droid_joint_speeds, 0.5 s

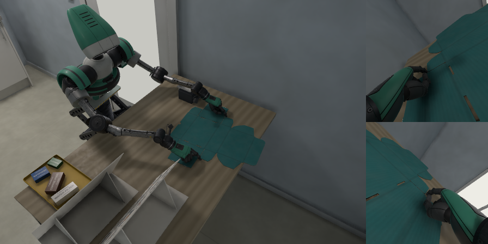R joints 74 21 -50 49 45 -41 9, 790 -180 812, 25 5 -97, 95 20 25, 0, tips 33 78 94, 29 110 121, 5 41 64, -10 38 59, -22 37 54. L joints 64 17 -29 58 11 -57 29, 774 236 814, 21 4 -98, -96 -17 -22, 0, tips 33 -78 94, 29 -110 121, 5 -40 64, -10 -38 59, -22 -37 55. Torso joints 179. Base. Camera 1205 -960 1931, -36 63 -69, 87 49 -1

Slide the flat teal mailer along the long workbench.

[-0.26, 0.45, 0.06, 0.64, 0.05, -0.12, 0.12, 1.00, 0.000, 0.000, 0.000, 0.000, 0.000, 0.000, 0.000, 0.000, 0.000, 0.000, 0.000, 0.000, 0.000, 0.000, 0.000, -0.05, -0.07, -0.06, 0.12, -0.05, -0.07, 0.07, 1.00, 0.000, 0.000, 0.000, 0.000, 0.000, 0.000, 0.000, 0.000, 0.000, 0.000, 0.000, 0.000, 0.000, 0.000, 0.000, 0.000, 0.000, 0.000, 0.000]
